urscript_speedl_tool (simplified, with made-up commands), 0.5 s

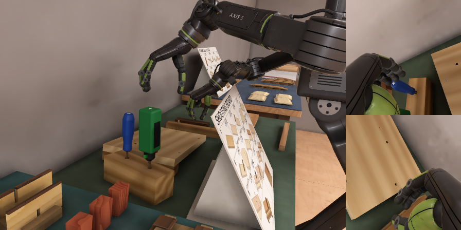R 123 323 1195, -4 100 1, -98 -4 -17, 15, tips 15 31 125, 24 62 126, 6 62 125, -10 40 66, -21 39 59. L -15 146 813, 0 100 1, 99 0 -15, 73, tips 15 -3 124, 21 -91 126, 4 -91 125, -12 -91 122, -28 -93 108. Base. Camera 408, 2 26 97, 100 -7 0

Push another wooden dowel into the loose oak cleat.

right: speedl(in_tool([0.173, -0.161, -0.023, -0.11, 0.01, 0.00]), a=5)
right: rq_move(213)
right: set_thumb([0.000, 0.000, 0.000])
right: set_index([0.000, 0.000, 0.000])
right: set_middle([0.000, 0.000, 0.000])
right: set_ring([0.000, 0.000, 0.000])
right: set_little([0.000, 0.000, 0.000])
left: speedl(in_tool([0.000, -0.001, 0.001, 0.00, 0.00, 0.00]), a=5)
left: rq_move(61)
left: set_thumb([0.000, 0.000, 0.000])
left: set_index([0.000, 0.000, 0.000])
left: set_middle([0.000, 0.000, 0.000])
left: set_ring([0.000, 0.000, 0.000])
left: set_little([0.000, 0.000, 0.000])
set_base([0.000, 0.000, 0.000])
